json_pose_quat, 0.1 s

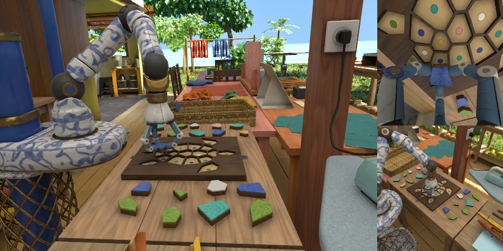R 410 -144 50, -1 -1 -100, 47 -88 0, 35, tips 0 -26 132, 22 12 132, -22 12 132. Base. Camera 579 -893 348, -10 95 -28, 99 9 -4
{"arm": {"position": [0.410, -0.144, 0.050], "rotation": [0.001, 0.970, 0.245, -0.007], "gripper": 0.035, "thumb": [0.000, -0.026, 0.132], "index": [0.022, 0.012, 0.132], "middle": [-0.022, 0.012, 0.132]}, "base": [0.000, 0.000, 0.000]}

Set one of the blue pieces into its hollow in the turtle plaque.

{"arm": {"position": [0.415, -0.135, 0.041], "rotation": [-0.003, 0.982, 0.189, -0.003], "gripper": 0.020, "thumb": [0.000, -0.022, 0.130], "index": [0.017, 0.009, 0.129], "middle": [-0.018, 0.009, 0.130]}}
